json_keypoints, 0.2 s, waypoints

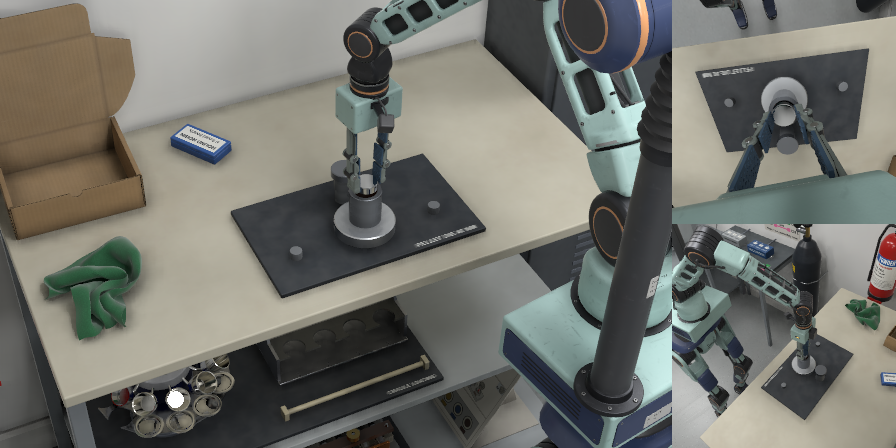R 544 89 135, 1 1 -100, 0 100 1, 39. Base. Camera -678 949 1353, 62 -41 -67, -55 -84 0
{"arm": {"points": [543.1, 87.7, 255.1, 543.8, 59.4, 134.8, 543.8, 118.0, 135.3]}, "base": [0.0, 0.0, 0.000]}

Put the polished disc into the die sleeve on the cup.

{"arm": {"points": [542.1, 88.3, 250.9, 542.8, 64.9, 130.7, 542.8, 113.7, 131.1]}, "base": [0.1, 0.0, 0.000]}
